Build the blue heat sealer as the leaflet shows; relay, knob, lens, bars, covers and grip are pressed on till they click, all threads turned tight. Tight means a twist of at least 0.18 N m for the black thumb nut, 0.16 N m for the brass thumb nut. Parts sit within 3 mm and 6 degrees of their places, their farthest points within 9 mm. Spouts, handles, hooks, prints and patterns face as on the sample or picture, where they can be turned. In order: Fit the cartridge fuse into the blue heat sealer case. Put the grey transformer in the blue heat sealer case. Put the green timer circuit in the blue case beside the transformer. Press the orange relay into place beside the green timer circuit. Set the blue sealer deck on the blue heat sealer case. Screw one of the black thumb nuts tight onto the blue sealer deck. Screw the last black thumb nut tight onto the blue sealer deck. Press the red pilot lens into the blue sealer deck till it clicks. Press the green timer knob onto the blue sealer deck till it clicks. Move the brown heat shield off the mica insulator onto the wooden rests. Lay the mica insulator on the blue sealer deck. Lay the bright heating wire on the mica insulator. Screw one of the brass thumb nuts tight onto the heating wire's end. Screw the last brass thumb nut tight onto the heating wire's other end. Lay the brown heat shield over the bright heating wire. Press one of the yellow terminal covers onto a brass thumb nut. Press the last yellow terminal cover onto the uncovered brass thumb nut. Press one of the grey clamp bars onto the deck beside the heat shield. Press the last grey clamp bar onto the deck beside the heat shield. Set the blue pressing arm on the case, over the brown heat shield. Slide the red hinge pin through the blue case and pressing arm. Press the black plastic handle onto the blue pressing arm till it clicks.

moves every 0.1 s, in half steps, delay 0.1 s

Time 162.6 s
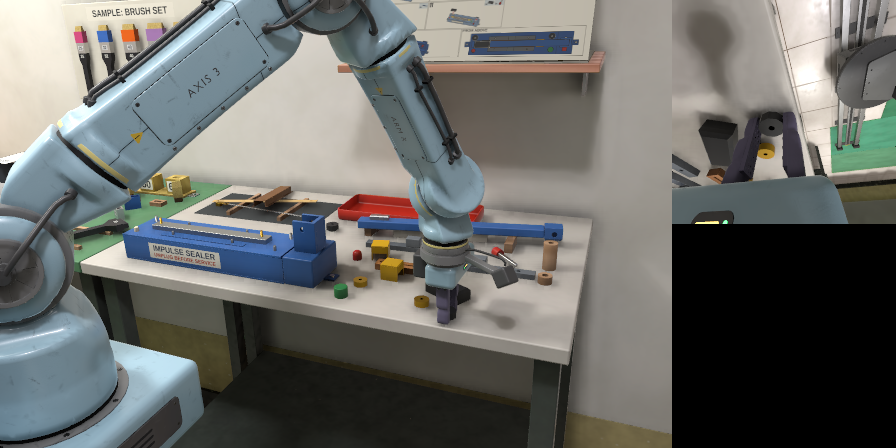C521 R534611442501600501453501412025e493494417

R500458502498500498500
R502436506494496498500
R502408512488492496500
R504388516482490492500
R502378516484492492500
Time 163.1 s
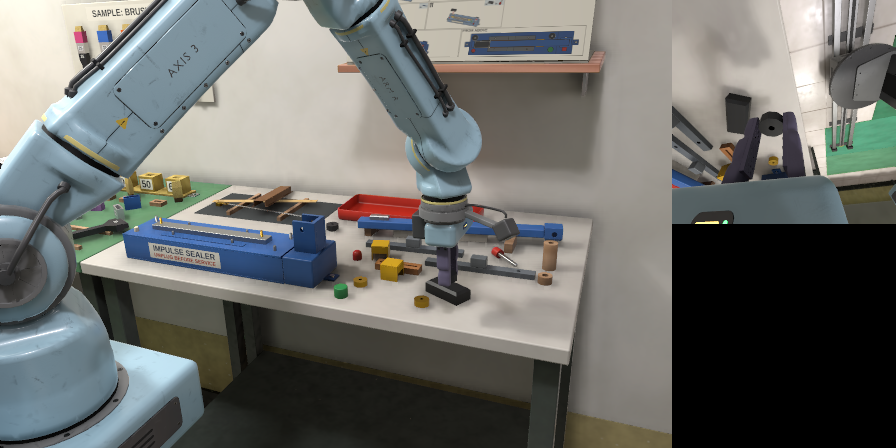C521 R534590444505600493457495410025e482483418

R500380514488492496500e444452502
R488402524498488506500e462466492
R474430544508480516500e482482488
R454468568516468526500
R435492588524456534500
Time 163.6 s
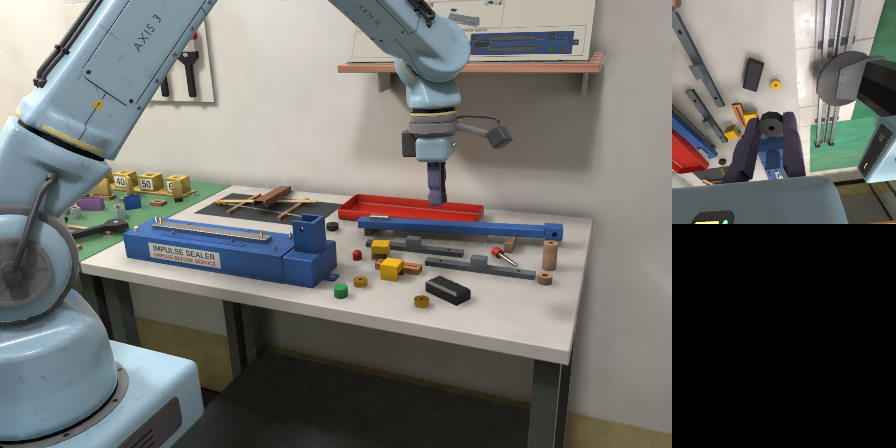C521 R527567457495600497479496402025e474475416

R413500587528448528500
R396496573528448518500
R384498557520460498500
R388506545508480482500
R386510547502486476500
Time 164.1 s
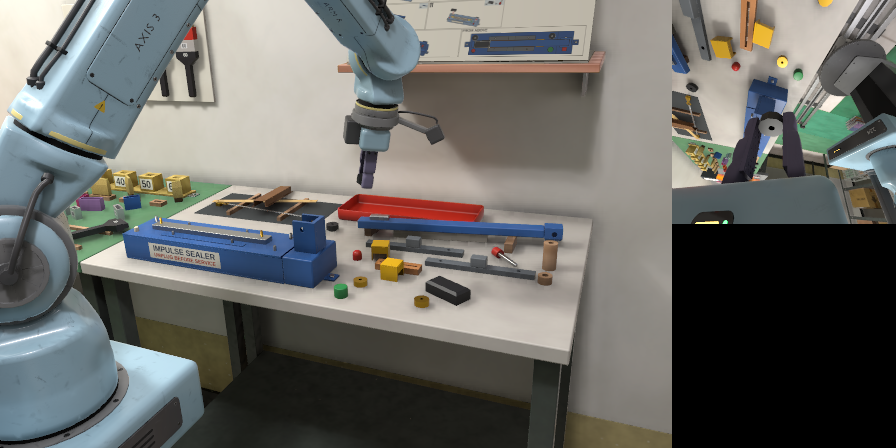C521 R498568475492599509514510402025e467470416

R394512553500484476500
R398514563500476480500
R404516567500470484500
R422534563498476492500
R446556556494490498500
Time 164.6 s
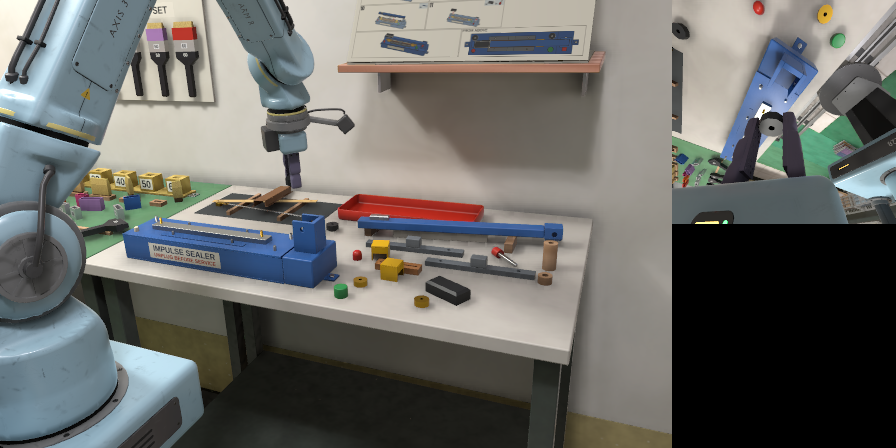C521 R475573490504600508535506407025e453469428

R482578540492506502500
R508592524492516506500
R516576512494516506500
R512548506496510502500
R504522502498504500500
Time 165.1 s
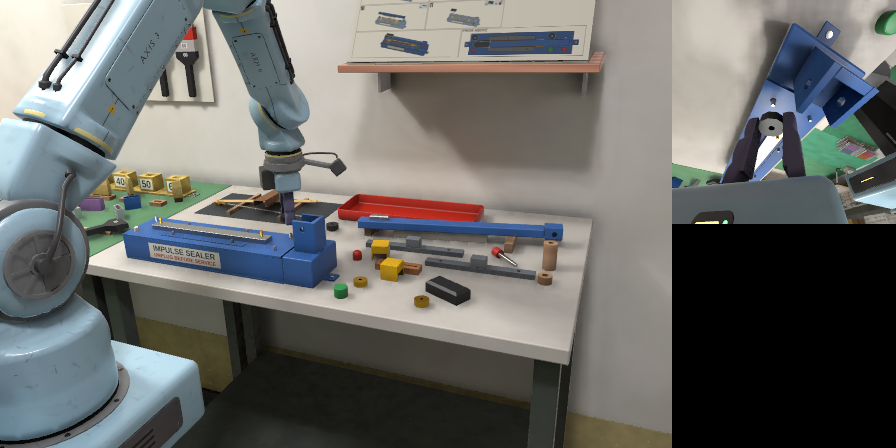C521 R474592497501600501526501403025e458482443

hold
hold
hold
hold
R500504500
R500508500
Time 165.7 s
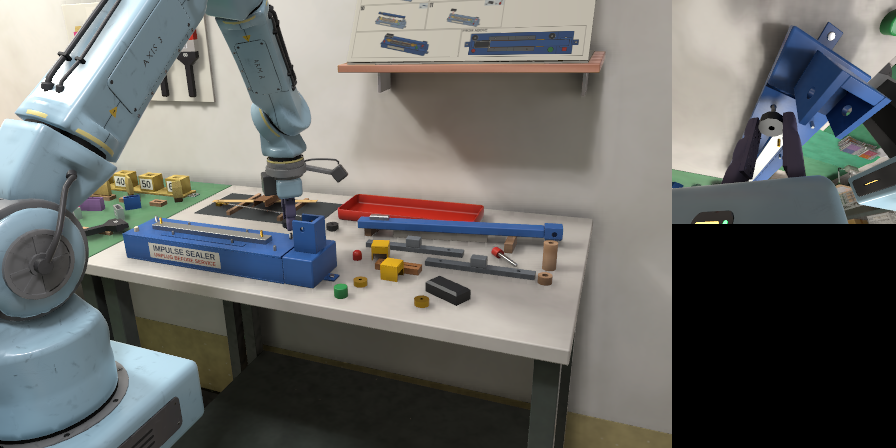C521 R475593497501600501526501403025e459482444

R502512500
R500512500500498498500
R500512500
R500512500e496504508
R500512500e496504508
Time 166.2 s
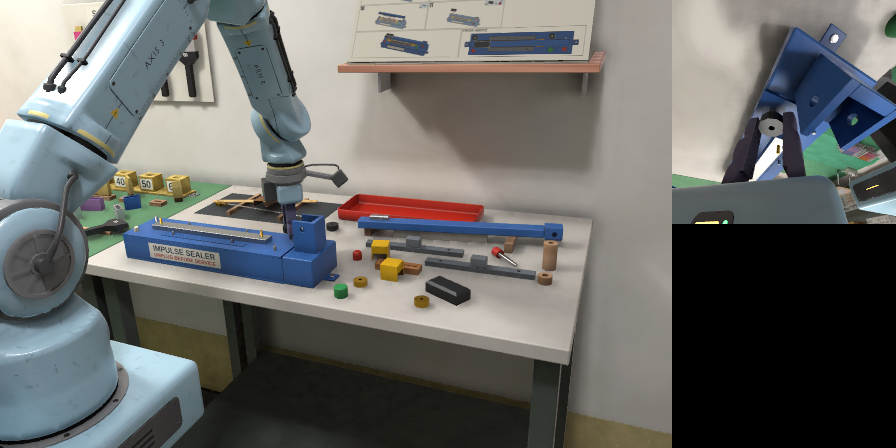C521 R475596497502600501527501404025e459484446

R500512500
R500510500
R500500500
hold
hold
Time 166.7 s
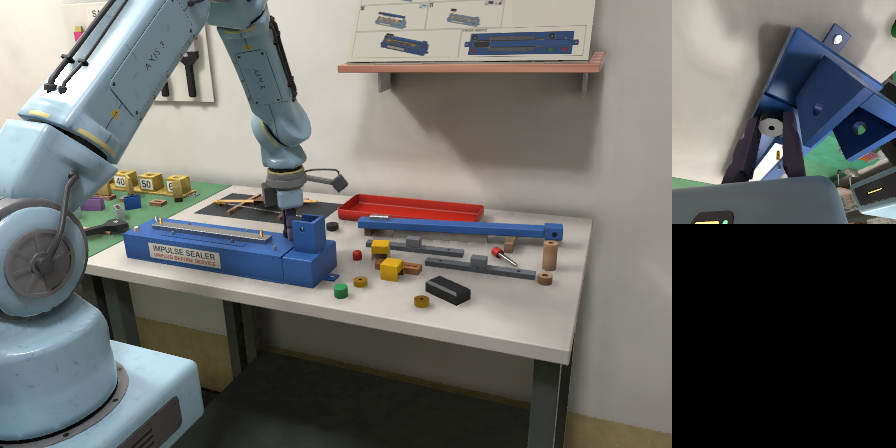C521 R475598497501600501527501404025e459485446

hold
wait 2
R498502498500520500500
R496502498500542500500
R492502498500572500500
R490502500500600500500
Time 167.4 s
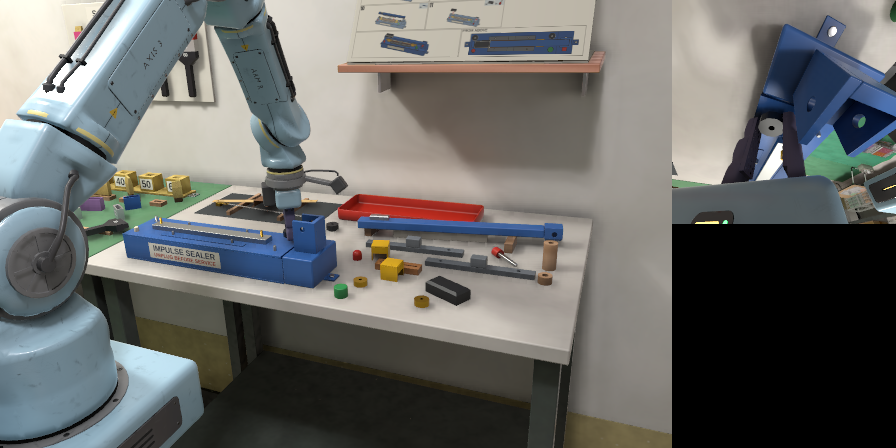C521 R474598497501600501504501400025e455484448

R488502502500610500500
R490502504500614500500
R490502506500614500500
R492502508500612500500e450508528
R494502510500612500500e450510528
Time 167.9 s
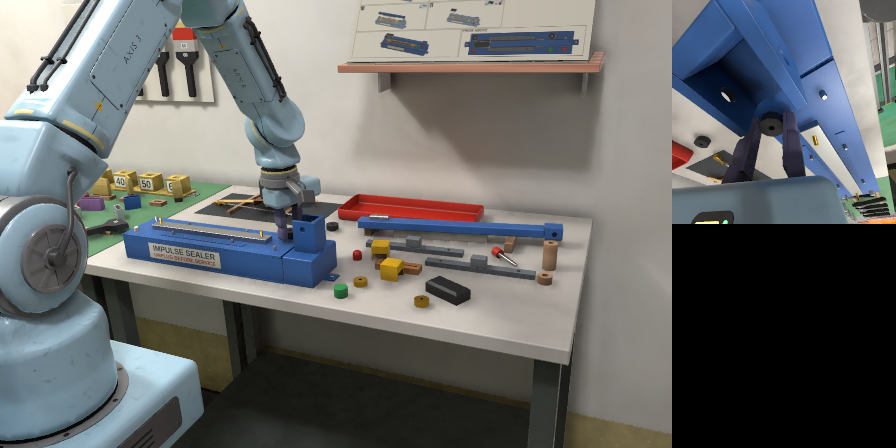C521 R471598498501600500415501447025e443485454

R496502510500612500500e454514526
R500502512500612500500
R502502512500612500500
R504502510500610500500
R506502510500612500500
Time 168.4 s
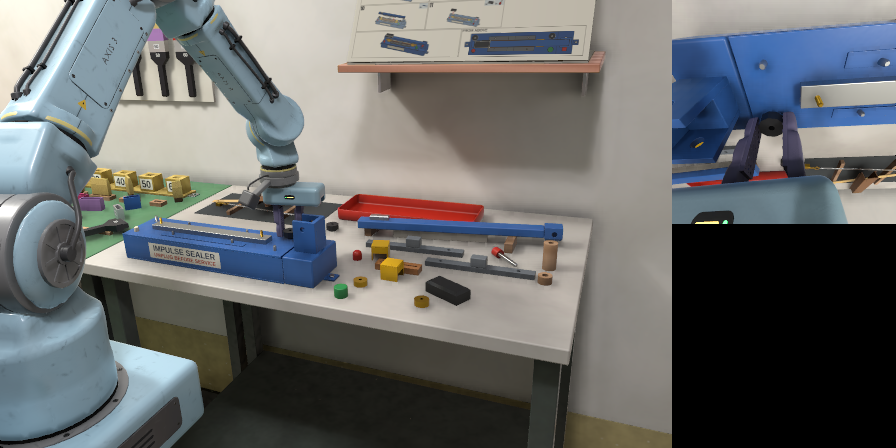C521 R471598501500600500417500557025e432489461

R508502508500614500500
R510502506500612500500e458530528
R510502504500614500500
R512502502500612500500
R512502500500612500500
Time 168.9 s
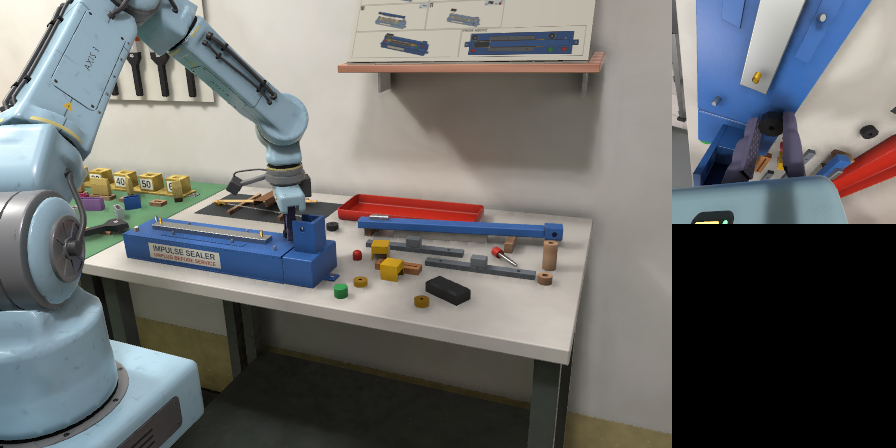C521 R474598503499600500500500600025e421496468

R510502496500612500500
R510502494500614500500
R508502492500610500500e464542522
R506502490500612500500e462544522
R504502490500612500500e466544520
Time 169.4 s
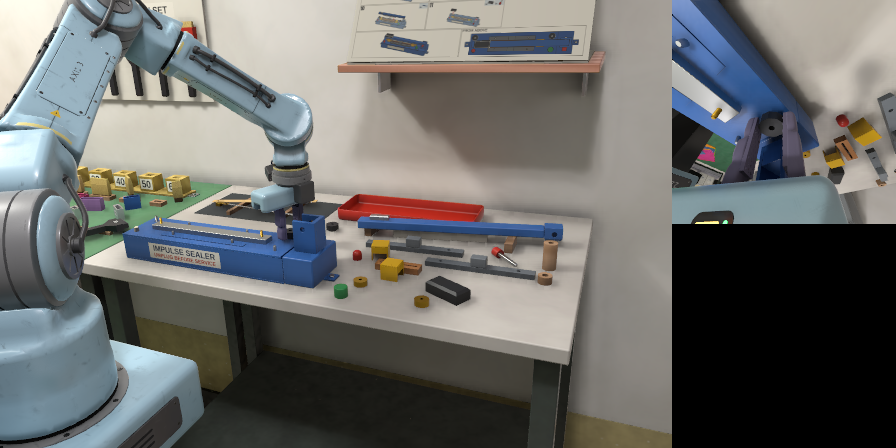C521 R477598501500600501592500539025e412506474

R502502488500614500500e466544518
R500502488500610500500e466544516
R498502488500612500500e466548516
R494502490500614500500e464550514
R492502492502612500500e466552512
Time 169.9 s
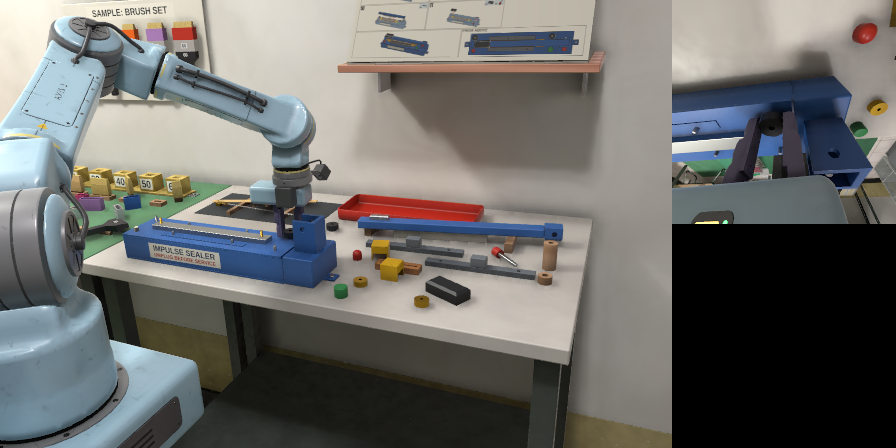C521 R477598498501600501585500447025e402518478

R490502492502612500500e468556512
R490502494500614500500
R488502496500610500500
R490502500500588500500
R494502500500562500500e486546506
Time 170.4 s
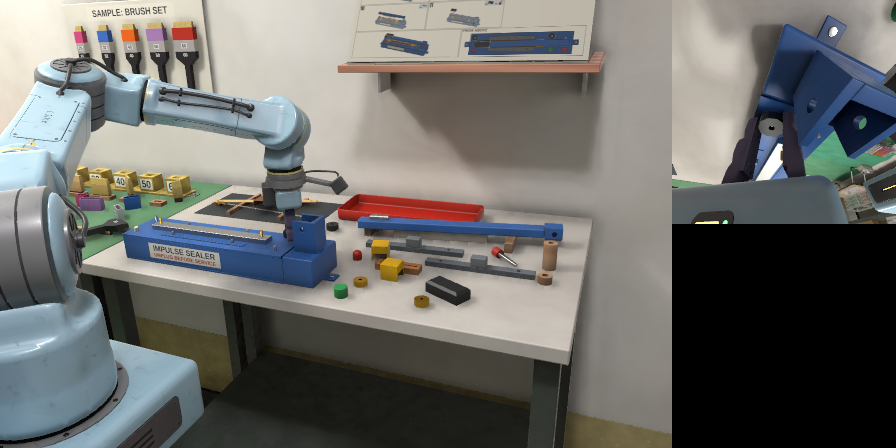C521 R474598496501600500498500400025e395532481

R496502500500532500500
hold
hold
R500502496500496500510
R500500494500490500507
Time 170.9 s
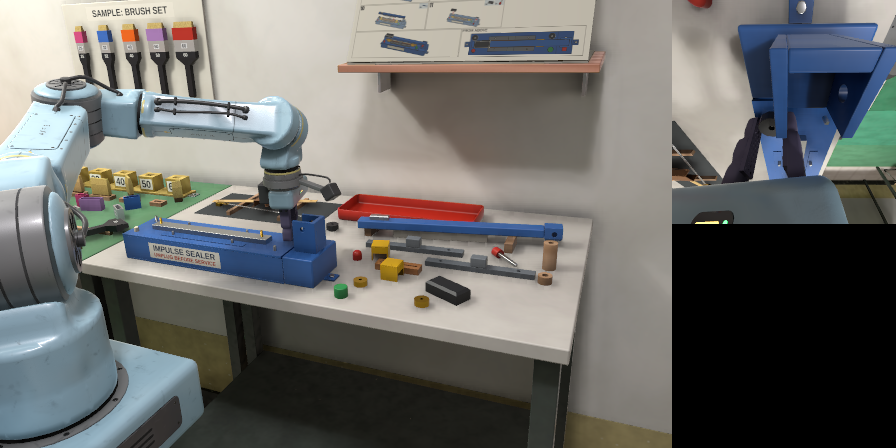C521 R474598496501600500477500403025e393536481

R502500494500470500500
R508500498500450500500
R512500500500424500500
R514500502500402500500
R514498506500390500500e530448492
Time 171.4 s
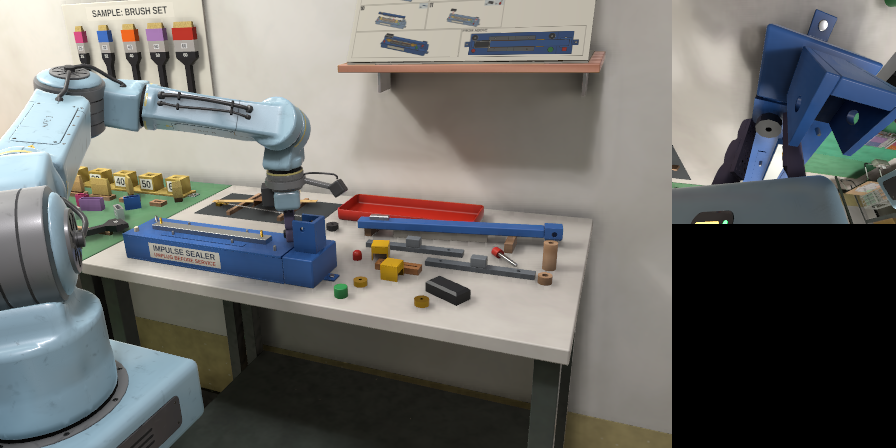C521 R475598495501600500524500403032e397527480

R514500510502386500500e532452492
R510500514502384500500
R506498514500386500500
R504498516500386500500
R500500516500384500500
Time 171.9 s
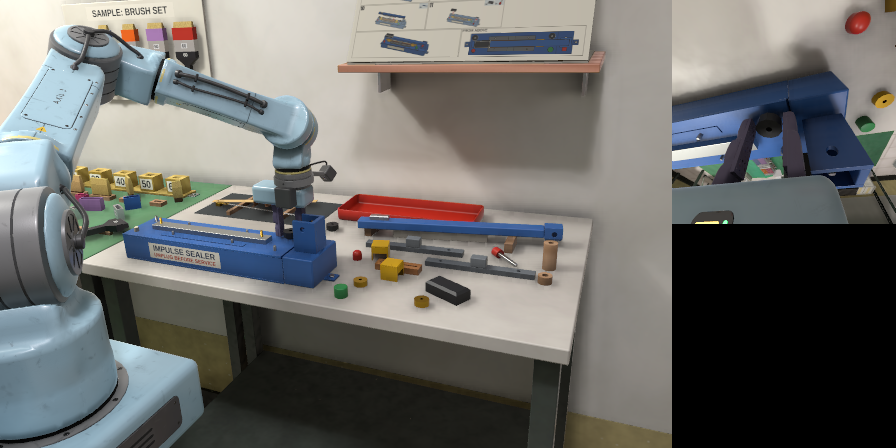C521 R478598499500600502599500487032e407513477

R498500516500384498500
R494500514500384500500e530462484
R490500512500386500500
R488500510500386500500
R486498508500386500500
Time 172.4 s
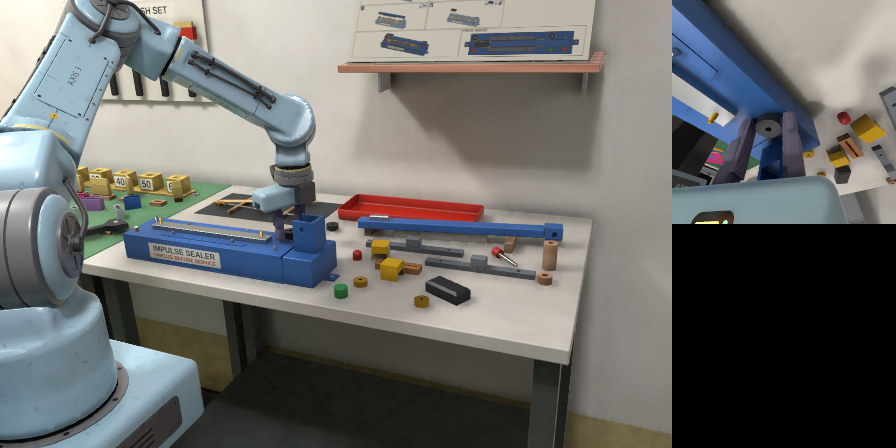C521 R476598503499600501565499576032e416502472

R486500506500386500500
R484500500500386500500
R484500496500384500500
R484500494500384498500e528472478
R486500492500386498500e526474478
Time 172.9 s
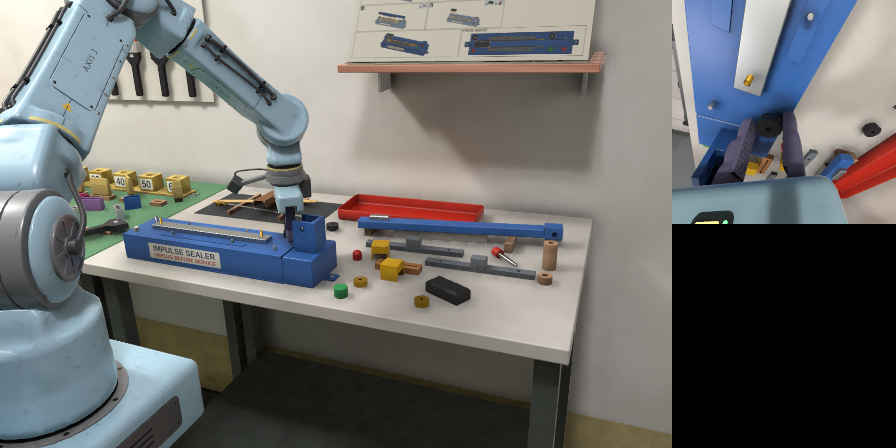C521 R472598503500600500453500588032e425493465

R488498488500384500500e534474474
R492498484498384500500
R496500484500386500500
R498500486500384500500
R502500484500386500500
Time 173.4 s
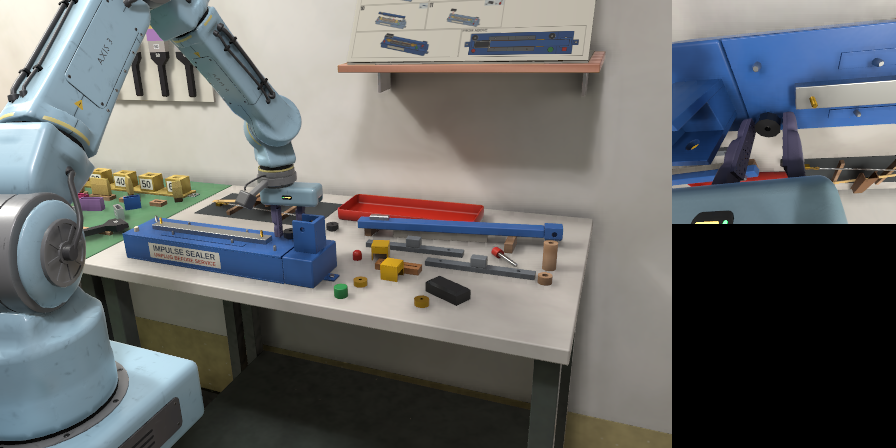C521 R470598500500600500400500509032e436486458

R504500484500384500500
R510500486500386500500
R512500488500388500500
R514500492500384500500
R516500494500386500500e546498478
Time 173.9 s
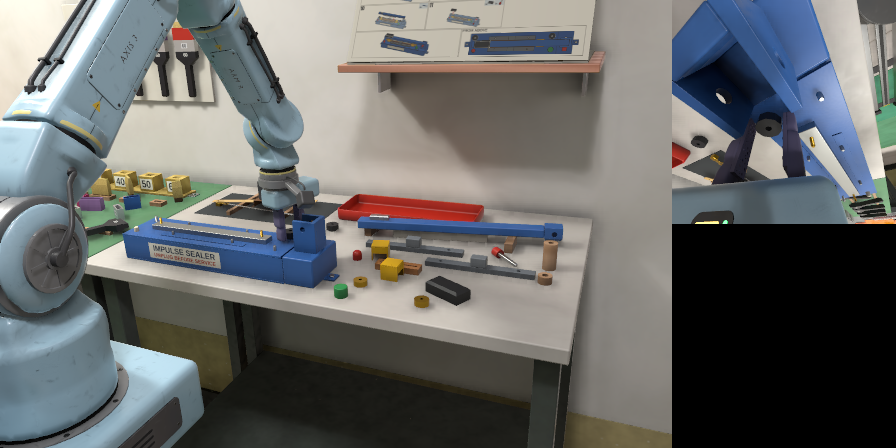C521 R472598496501600500457501410032e450484450

R516500498500386500500e544502480
R514502500500386500500e548506480
R516502504500386500500e550510480
R514500508500390502500e546512482
R508500510500408502500e538512486
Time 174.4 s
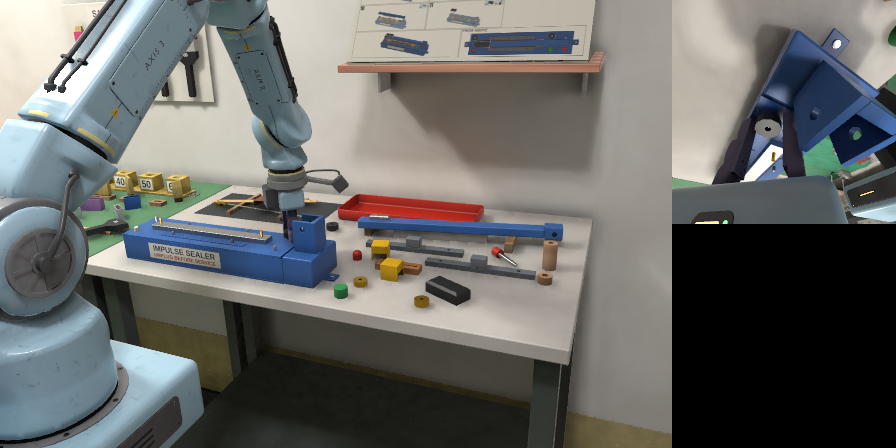C521 R476598497501600501560500420032e462486445

R504500508500434500500e530512488
R500500506500464500500e520508492
hold
hold
hold
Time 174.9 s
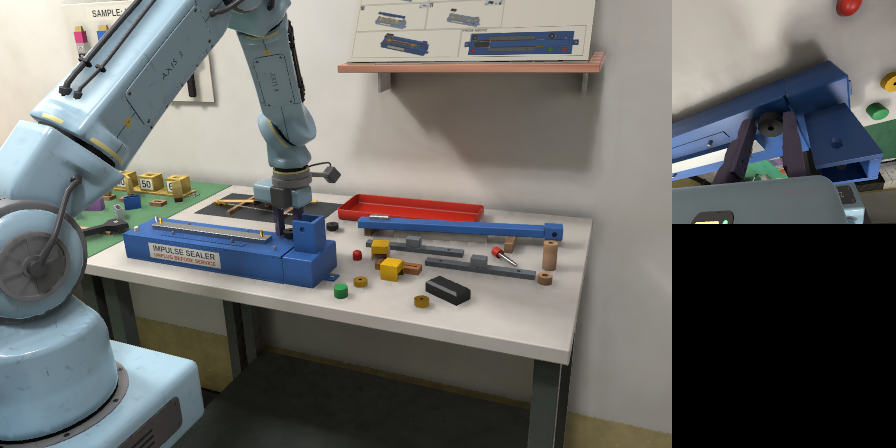C521 R476598498501600502582500443032e466487443

R500500500500508500487
R498500498500518500500
R496500496500538500500
R496500494500558500500
R492500494500584500500
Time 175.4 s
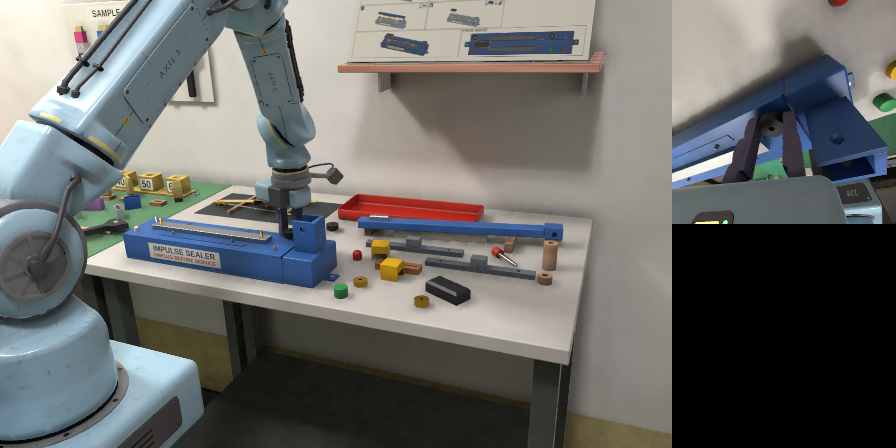C521 R476598498501600502568501427025e464486445

R490500494500606500500
R488500496500614500490
R488500498500616500500
R488500500500612500500
R488500502500612500500e448498526
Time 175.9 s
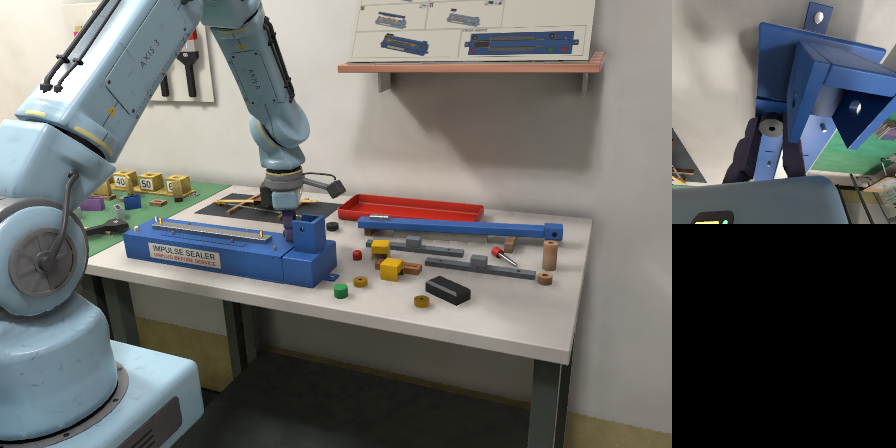C521 R473598497501600501474501403025e452484450

R488500506500614500500e446502526
R490500508500614500500e450506524
R492500510500612500500e452508526
R494500512500614500500
R498500512500612500500
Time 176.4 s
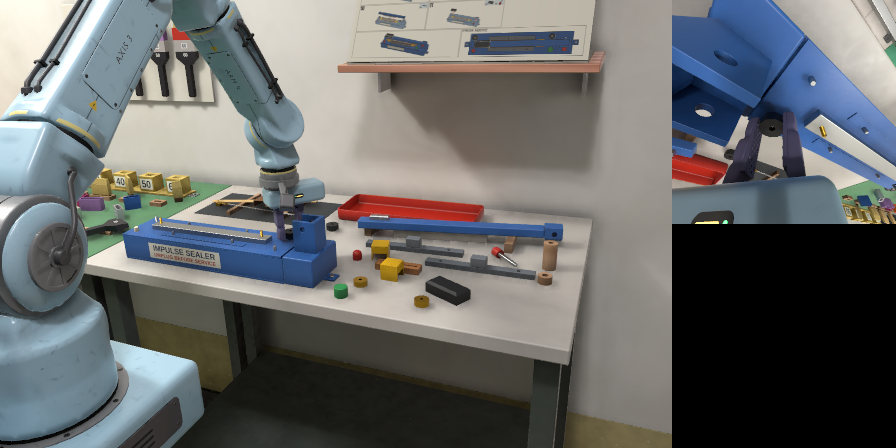C521 R471598499501600500401501489025e439486457

R500500512500612500500
R502500512500614500500
R504500512500614500500
R508500510500614502500e458528526
R510500508500612502500
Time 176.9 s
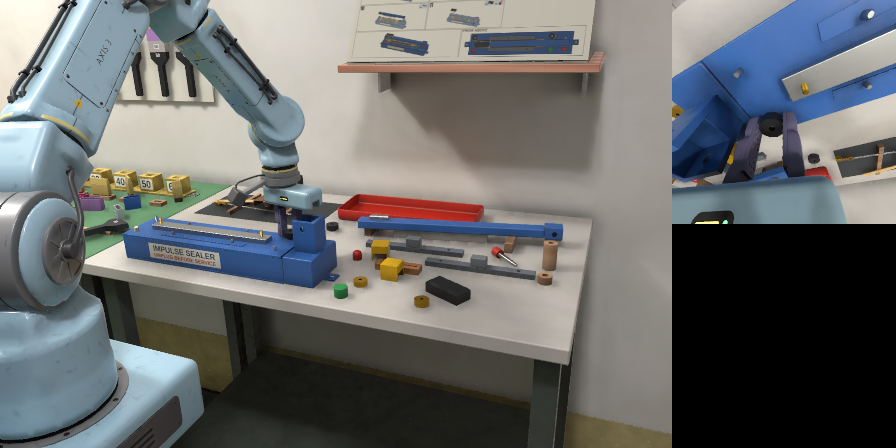C521 R472598502500600500435500576025e427491464

R510500506500614500500
R512500504500614500500
R512500500500614500500
R512500498500612500500
R512500496500612500500
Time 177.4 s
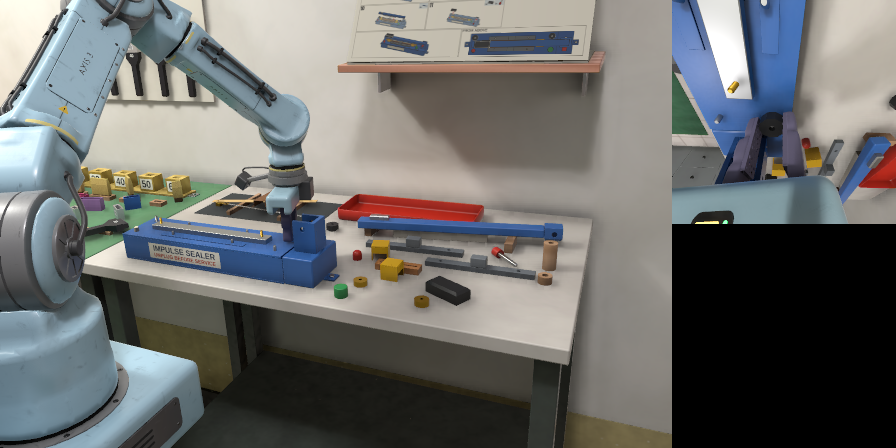C521 R475598502500600500537500593024e418500470

R510500494500614500500e464540522
R508500492500614500500e462542522
R506500490500614500500e464542520
R504500488500614500500e464544518
R502500488500614500500e464546516
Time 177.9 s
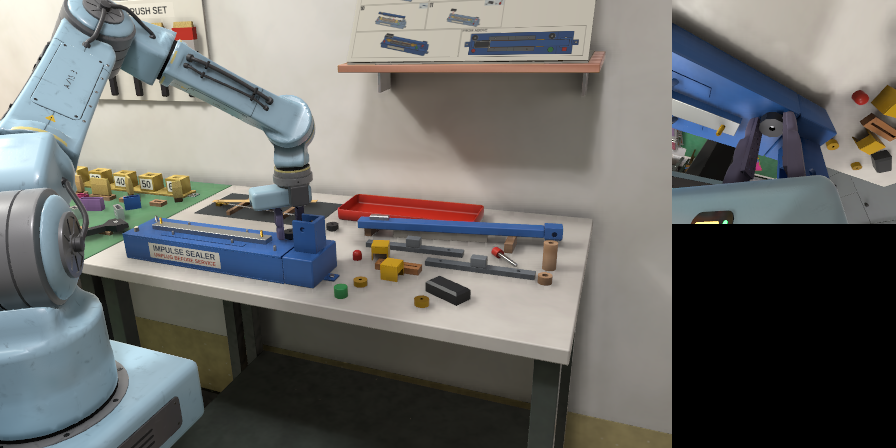C521 R477598500500600501599500511024e408511476

R498500488500616500500e464548516
R496500488500616500500
R494500490500616500500
R492500492500614500500
R490500494500614500500
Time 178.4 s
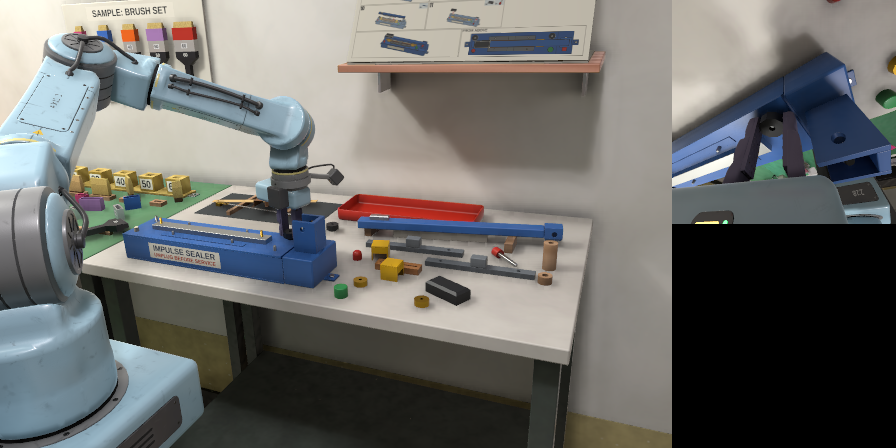C521 R476598497501600501556500417024e399524480

R488500496500610500500
R490500498500590500500e476550506
R492500498500564500500e484550506
R496500500500532500500e490536504
R498500500500510500500
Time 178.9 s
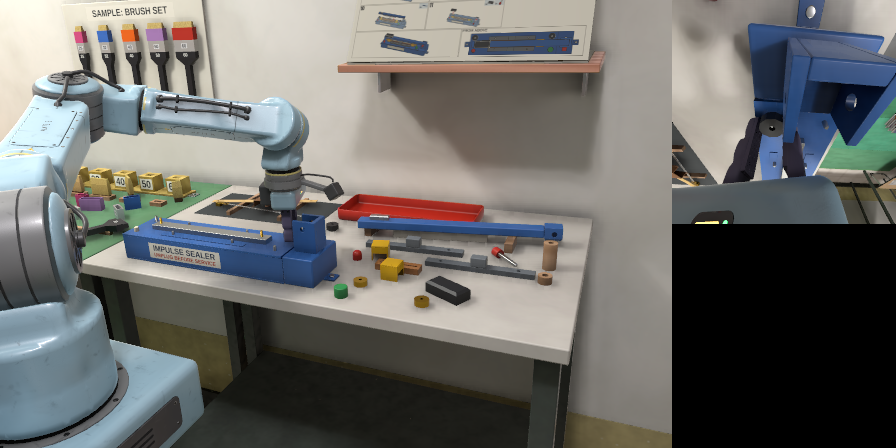C521 R474598496501600500478501402024e393537481

hold
hold
R500500496500494500510
R500500492500488500508
R502500492500470500500
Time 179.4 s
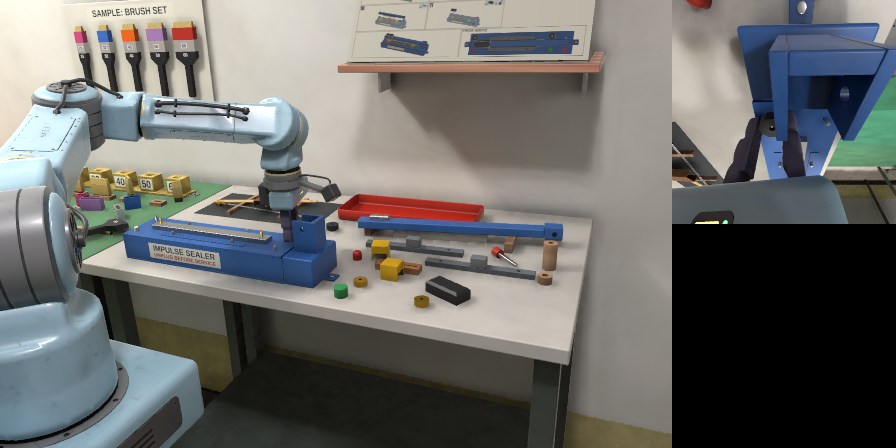C521 R474598496501600500478501402029e393536481

R508502496500450500500
R512502500500424500500
R514500504500400500500
R514500506500390500500
R514500510500386498500
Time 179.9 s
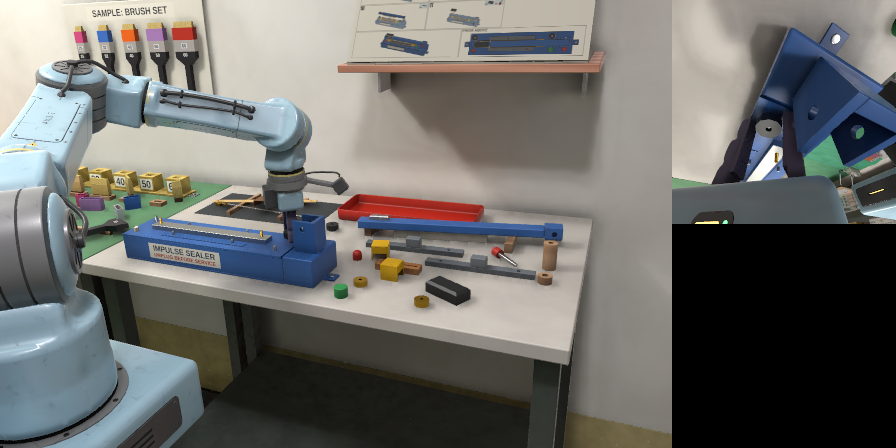C521 R476599496501600501544501410033e399525480

R510498512500384498500
R508498514500382500500
R504500516500384500500e536456488
R500500516500384500500e532462488
R496500516500384500500
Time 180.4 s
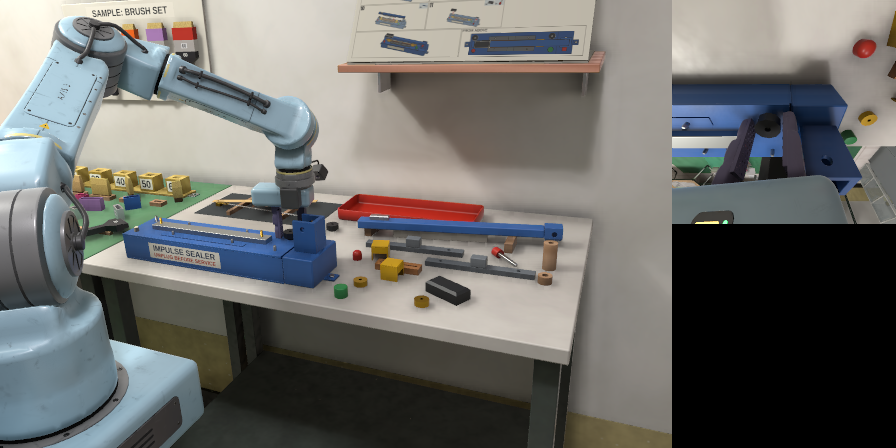C521 R478599500500600502600500499033e409512476

R494500514500386500500
R490498512500386500500
R488498510498384500500
R486500506498384498500
R484500504500384500500
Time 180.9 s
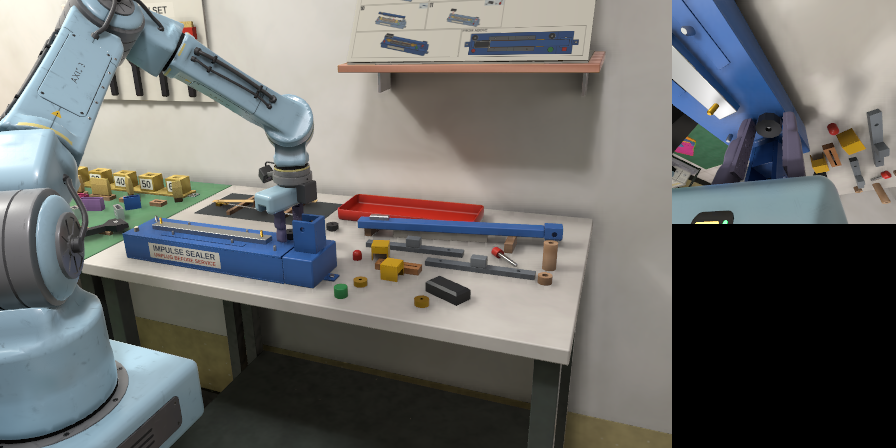C521 R476599503499600500546500589033e418500471

R484498500500384500500e530466478
R486500498500384500500e528470478
R484502494500384500500
R486500490500384500500
R490498488500384500500
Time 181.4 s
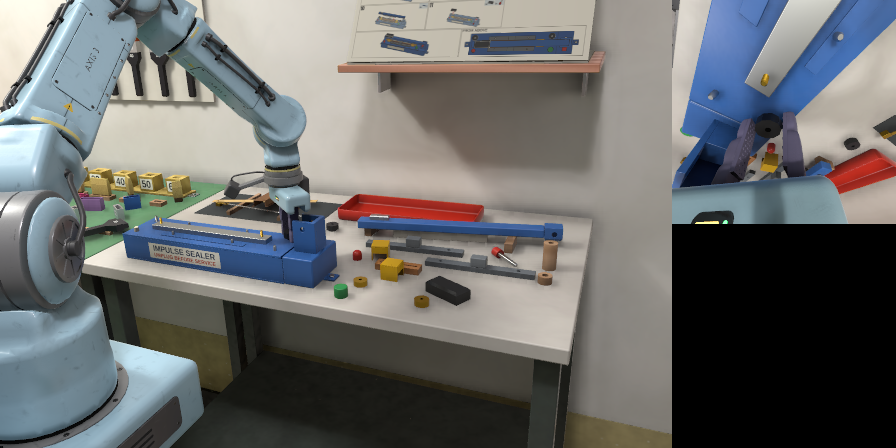C521 R472599503500600500441500581033e427491464

R492500486500384500500
R496500484500386500500
R498500484500384498500
R502500484500384498500e540484476
R506500486500386500500e542488476
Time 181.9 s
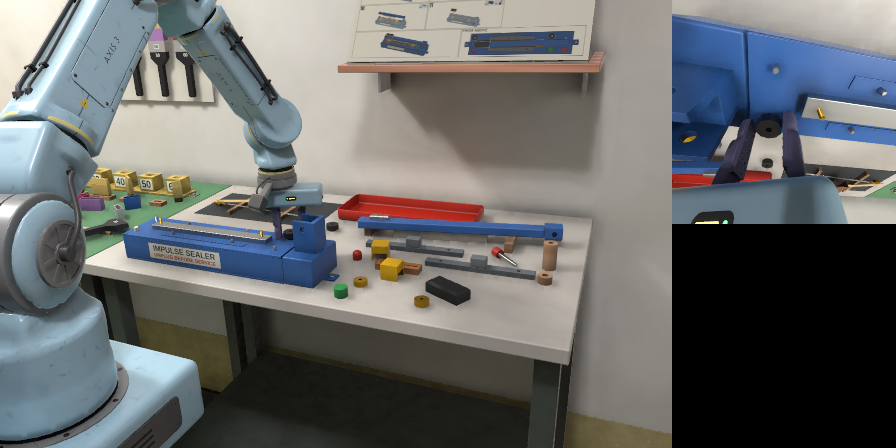C521 R470599498501600500404501473033e439485457

R508500486500384500500e548490474
R512498488500384500500e550492474
R514498492500386500500e550496476
R516502494500386500500e550502476
R516502498500386500500e550504478
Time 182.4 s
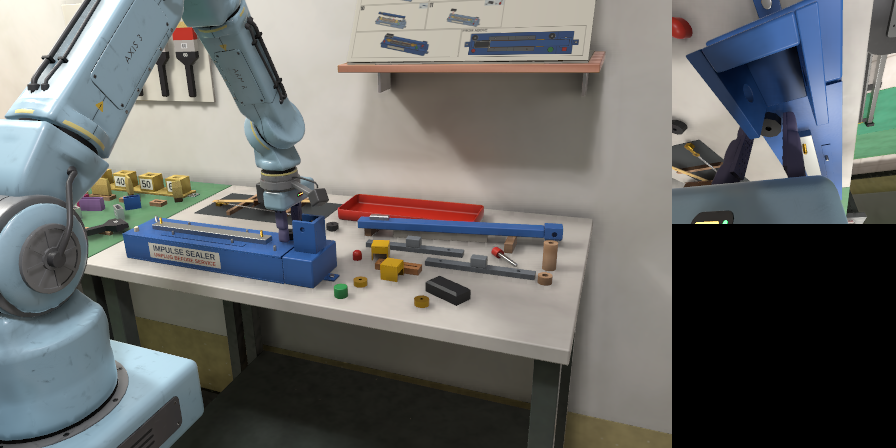C521 R473598496502600501470501405033e452484450

R516500500500386500500e550508480
R512500506500408500500
R506500508500436500500
R502500506500464500500
hold
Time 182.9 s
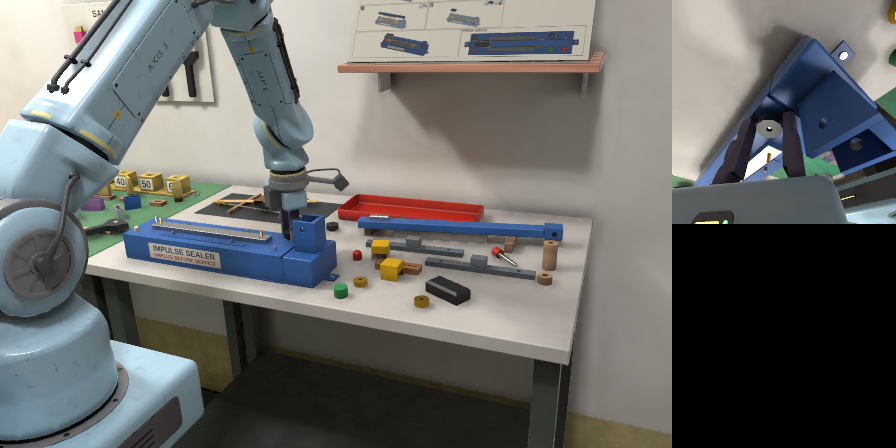C521 R476598497501600502551501414033e461485446

hold
R498500500500508500487
R498500500500518500500
R496500500500536500500
R494500498500556500500
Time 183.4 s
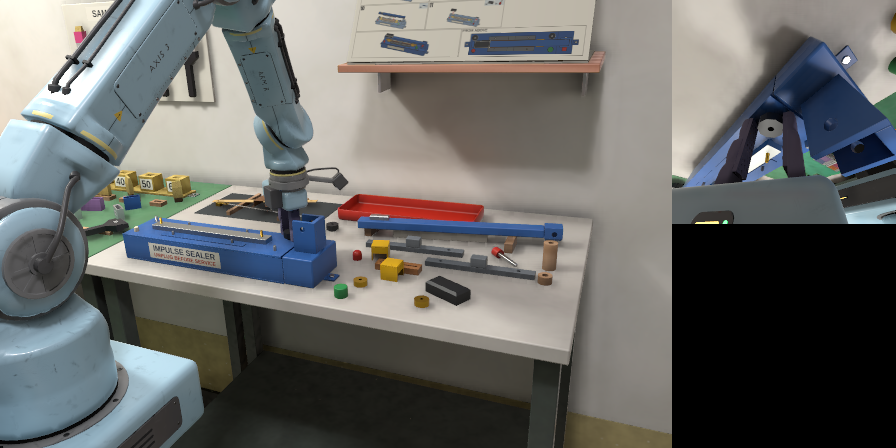C521 R475599497501600502545501410025e459485447

R492500498500580500500
R490500498500602500500
R488500500500610500500
R488500502500608500492
R490500504500610500500e450502524
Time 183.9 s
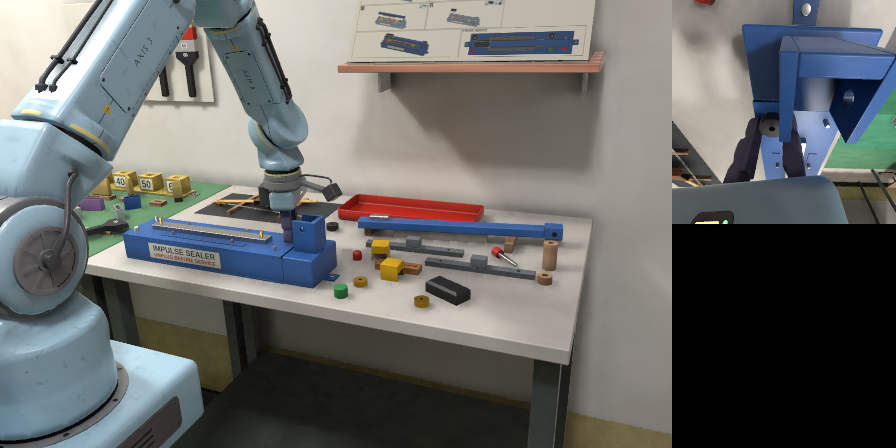C521 R472599497502600500452501412024e449484451

R490500506500610500500e450506526
R492500508500610500500e452508524
R494500510500610500500e456510524
R496500512500612500500e456514524
R498500512500610500500e456516524
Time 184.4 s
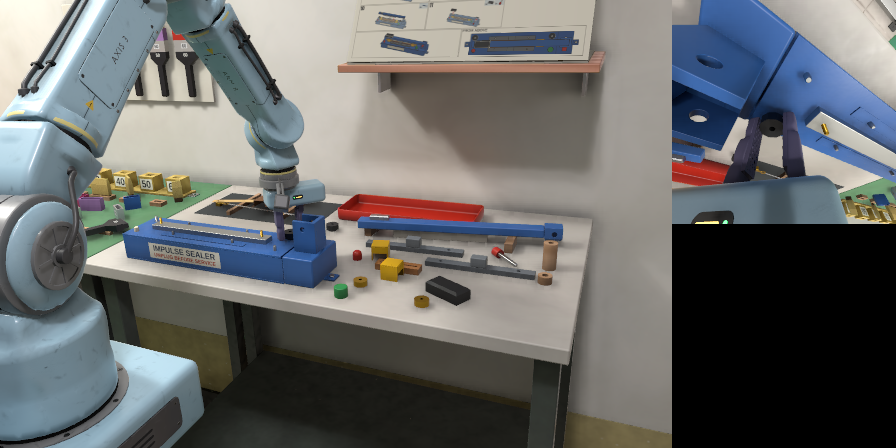C521 R471599499501600499400501499024e436487458

R502500512500608500500e458518524
R504500510500610500500e458520526
R506500510500610500500
R508500508500610500500
R510500506500610500500
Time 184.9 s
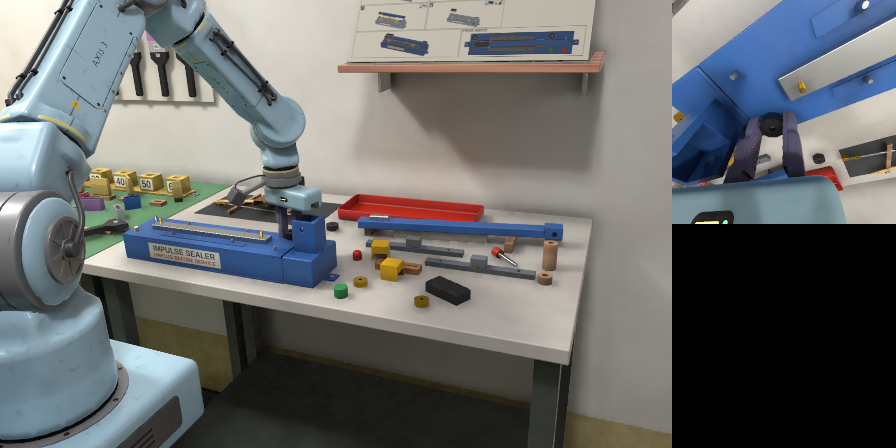C521 R472599502499600500440500580024e426493465

R510500504500610500500
R512500502500610500500
R512500500500612500500e462538524
R512500498500614500500e460540524
R510500494500612500490e464538522
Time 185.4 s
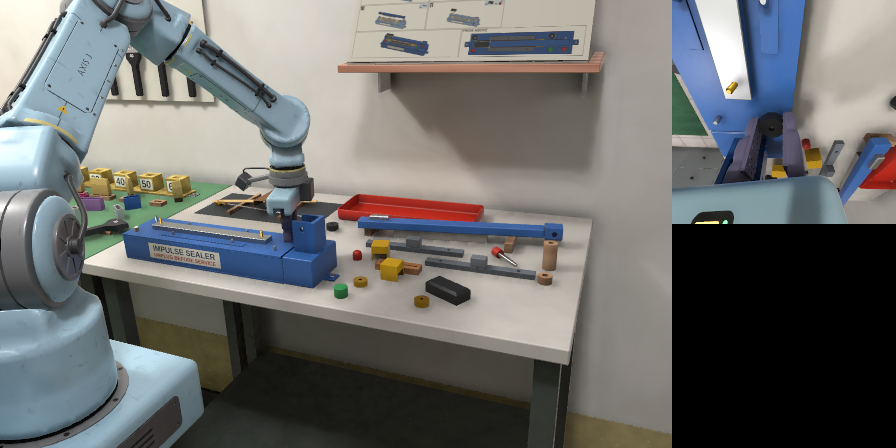C521 R475599503499600501536500593026e416501471

R508500492500596500490
R506502492500576500490
R504502494500556500490
R502502496500540500490
R502502498500524500490
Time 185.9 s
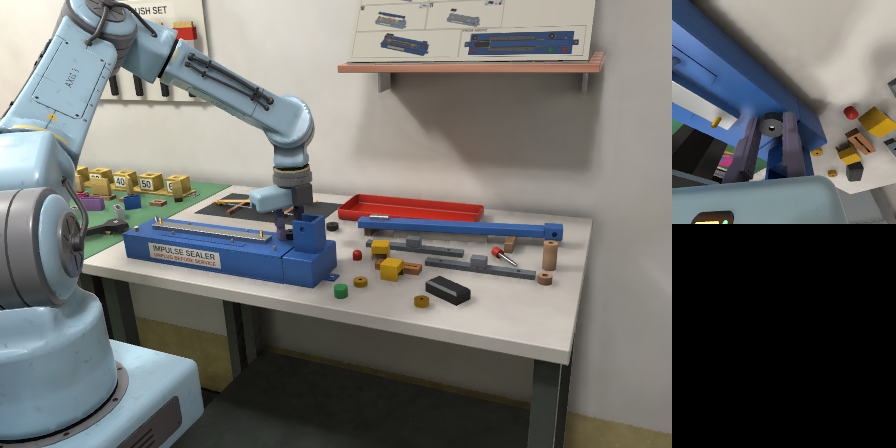C521 R477599501500600501590500544025e411507474

R500502498500510500490
hold
R500502500
hold
hold
R500502500500502500510
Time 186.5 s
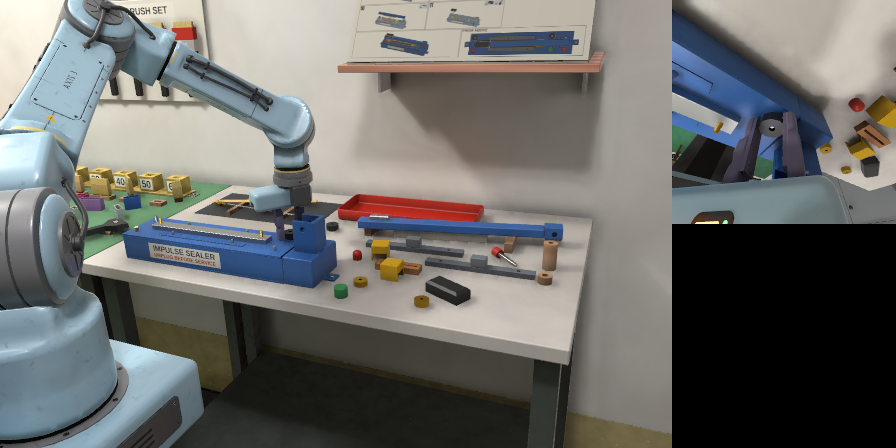C521 R477599501500600501592500540027e411508475

R500502500500502500506
hold
hold
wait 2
R500498500
R502494500
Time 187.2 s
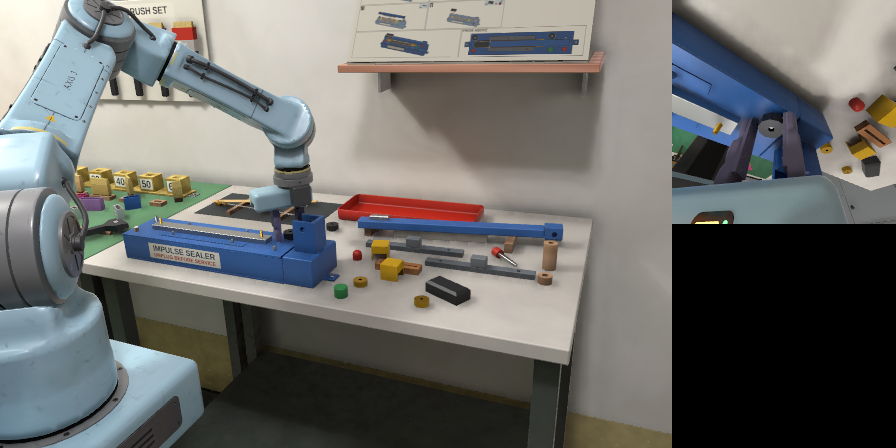C521 R477599501500600501592500540031e411508475

R504482500
R504472502
R504470506500494500500
R504472514500486500500
R506478528500462500500
